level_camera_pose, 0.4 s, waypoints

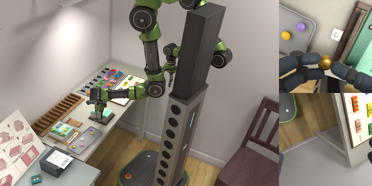R 242 990 1548, -32 91 26, -71 -41 57, 126, tips 0 -75 146, 12 74 147, -12 74 147. L -161 1115 1221, -2 100 -5, 20 5 98, 10, tips 0 15 129, 12 -15 131, -12 -8 130. Base. Camera 1179, 5 59 81, 100 -8 0
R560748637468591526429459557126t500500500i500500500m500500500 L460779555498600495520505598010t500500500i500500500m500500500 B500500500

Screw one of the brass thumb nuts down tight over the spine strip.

R560747637 L466777564500600500509500600000t500498498i500504498m500502499
